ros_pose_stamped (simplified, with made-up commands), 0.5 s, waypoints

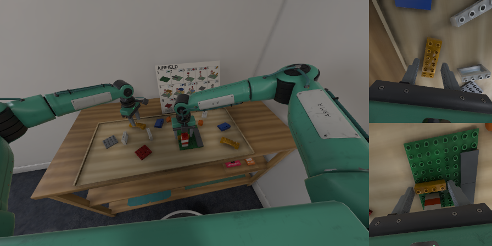R 546 -39 37, -2 0 -100, 8 -100 0, 70. L 662 232 55, -1 0 -100, -95 32 1, 45. Base. Camera 136 -6 571, 68 -6 -73, -9 -100 0
right_pose: {position: {x: 0.5459, y: -0.0386, z: 0.0370}, orientation: {x: 0.999, y: 0.040, z: -0.008, w: 0.001}}
right_gripper: {position: 0.0704}
left_pose: {position: {x: 0.6619, y: 0.2319, z: 0.0551}, orientation: {x: 0.583, y: -0.813, z: -0.004, w: 0.003}}
left_gripper: {position: 0.0454}
base: {forward: 0.0000, left: 0.0000, turn_left: 0.000}

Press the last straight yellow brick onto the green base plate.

right_pose: {position: {x: 0.5814, y: -0.0379, z: 0.0598}, orientation: {x: 0.998, y: 0.059, z: -0.004, w: 0.000}}
right_gripper: {position: 0.0424}
left_pose: {position: {x: 0.6619, y: 0.2320, z: 0.0549}, orientation: {x: 0.583, y: -0.813, z: -0.004, w: 0.003}}
base: {forward: -0.0002, left: 0.0000, turn_left: 0.000}
